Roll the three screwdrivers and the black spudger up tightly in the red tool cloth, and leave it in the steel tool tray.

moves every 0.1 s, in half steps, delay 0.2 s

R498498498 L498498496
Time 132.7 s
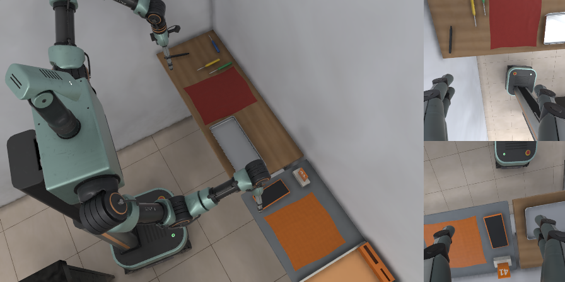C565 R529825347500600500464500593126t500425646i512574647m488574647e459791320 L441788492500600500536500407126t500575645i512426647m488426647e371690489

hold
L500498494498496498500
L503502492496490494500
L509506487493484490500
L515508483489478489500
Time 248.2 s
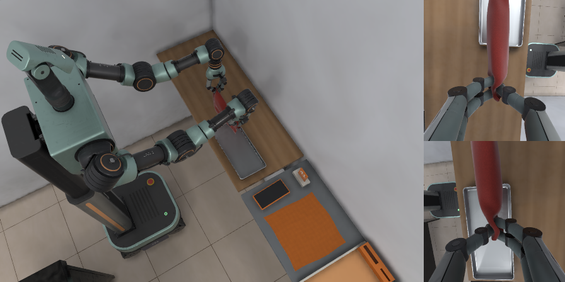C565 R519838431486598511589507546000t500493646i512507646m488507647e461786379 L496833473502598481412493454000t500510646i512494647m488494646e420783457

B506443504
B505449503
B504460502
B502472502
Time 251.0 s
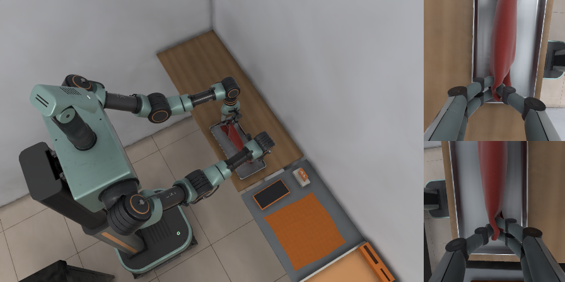C565 R531859397483598512587509548000t500493646i512507646m488507647e475795345 L510855443502598483413493452000t500510646i512494647m488494646e435791425

R492508497 L473522486492500497500
R496502498 L483518493
R498500498 L492510497
hold
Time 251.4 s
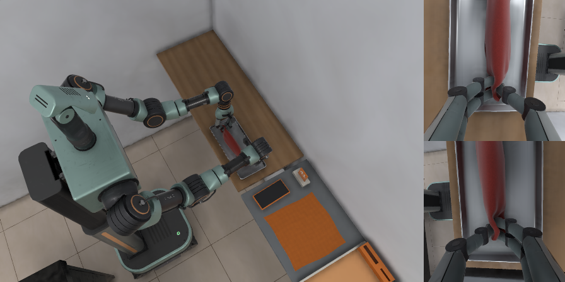C565 R528862395482597514587509548000t500493646i512507646m488507647e472799342 L504861439503597476413491452000t500510646i512494647m488494646e429797424

R498498498
hold
hold
hold
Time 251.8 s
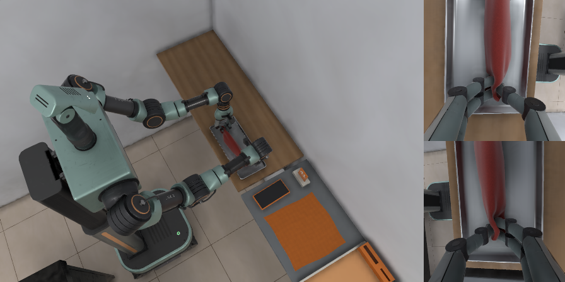C565 R528862395482597514587510548000t500493646i512507646m488507647e472799342 L504862439502597476413491452000t500510646i512494647m488494646e428798423

hold
R498498500
hold
hold
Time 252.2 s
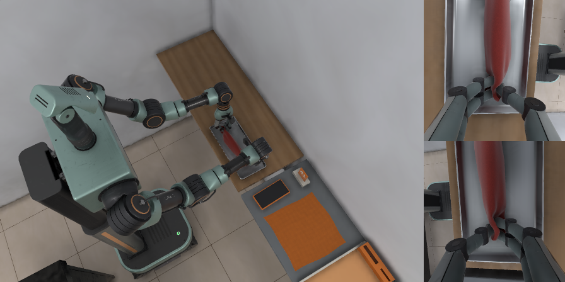C565 R528862395482597514587510548000t500493646i512507646m488507647e472799342 L504862439502597476413491452000t500510646i512494647m488494646e428798423

hold
hold
R498496498t500509495i500494497m500492496 L498496498t500491495i500507496m500505497
R498494498t500498498i500504499m500502498 L498494498t500501498i500497498m500496499
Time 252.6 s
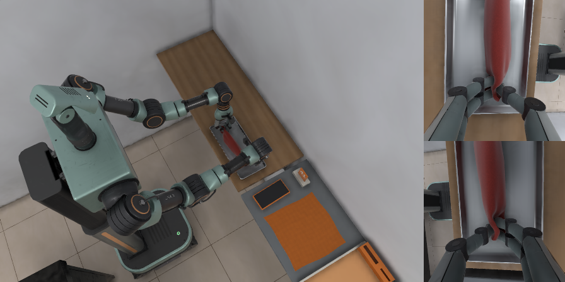C565 R528862395482597514587510548000t500493646i512507646m488507647e472799342 L504862439502597476413491452000t500510646i512494647m488494646e428798423

R498494498t500485499i500514500m500514499 L498492498t500512500i500485500m500485501
R498492498t500496500i500503500m500504500 L498492500t500504500i500495500m500495501
R500482498502502502500t500490501i500509501m500510501 L498486500498498500500t500510501i500489501m500489501
R500472496504502506500 L498478500496498500500t500504500i500496500m500496500
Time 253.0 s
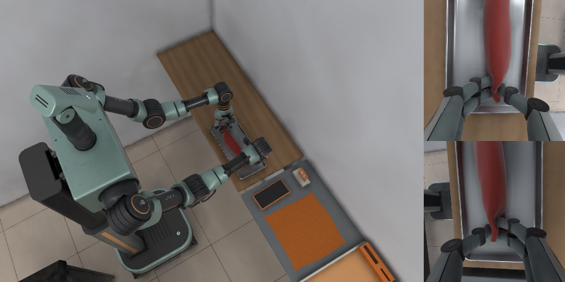C565 R528862395482597514587510548010t500486645i512513646m488513646e472799342 L504861439502597476413491452011t500515645i512487646m488486646e428798423

R506458494500500506500t500486500i500514500m500513500 L496468506496500502500t500512500i500487500m500488500
R509448491496500502500t500481500i500519500m500519500 L495460514t500518500i500482500m500482500
R517432489490500499500t500482500i500518500m500518500 L490450531502500506500t500518500i500482500m500482500
R521426484486498499500 L485442543507502510500t500512500
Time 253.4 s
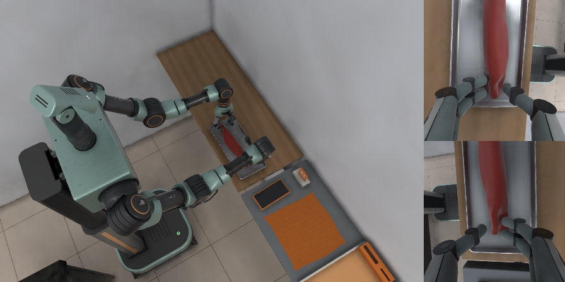C565 R529855394479597515587512548029t500476645i512523647m488522647e474798342 L504856440502597474413489452030t500524645i512478647m488478647e428798424

R517436489488498499500m500506500 L486438549509502509500
R509462491492500499500 L487446543507502508500
R502480496 L488462529504502506500
R500490498498500500500 L491474519504500506500
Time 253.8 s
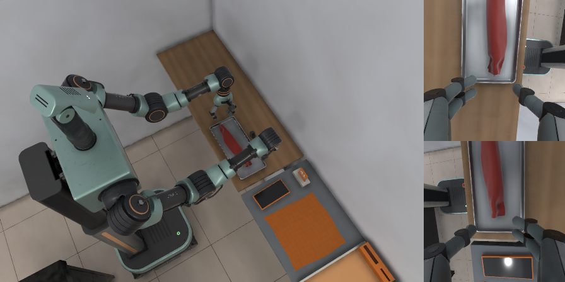C565 R533842391480598507587515547058t500462645i512537647m488537647e478794344 L501845449496598479413486452059t500539646i512463647m488463647e430795428

R498498498 L494488506
hold
L498498498
hold
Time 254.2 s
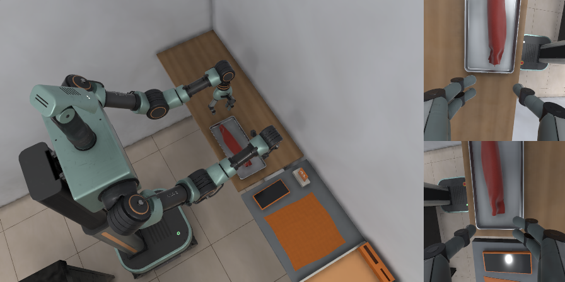C565 R534841391480598505587515547059t500461645i512537647m488537647e479793345 L500840453493598481414485452060t500539646i512462647m488462647e432792431

hold
hold
hold
L498498496
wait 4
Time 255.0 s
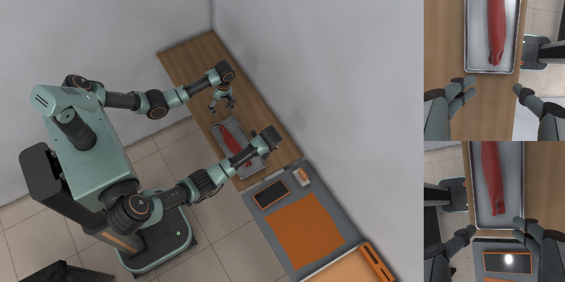C565 R534841391480598505587515547059t500461645i512537647m488537647e479793344 L500841452493598481414484452060t500539646i512462647m488462647e432792431

hold
hold
hold
hold
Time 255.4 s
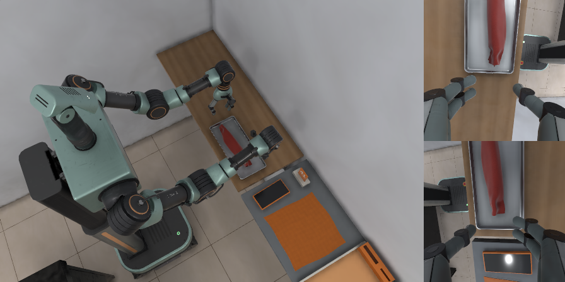C565 R534841391480598505587515547059t500461645i512537647m488537647e479793344 L500841452493598481414484452060t500539646i512462647m488462647e432792431

hold
hold
hold
hold
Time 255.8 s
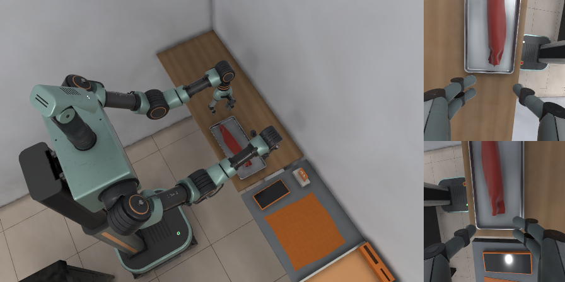C565 R534841391480598505587515547059t500461645i512537647m488537647e479793344 L500841452493598481414484452060t500539646i512462647m488462647e432792431

done
